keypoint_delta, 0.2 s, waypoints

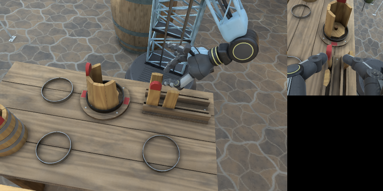R 138 611 538, -70 70 14, 10 -10 99, 34, tips 0 -30 176, 30 124 157, 0 27 178, -30 125 157. Base. Camera 1630, 6 81 58, 100 -7 0

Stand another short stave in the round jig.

R533524483498500504506500512t500500500i500500501m500500500r500500500 B500500500
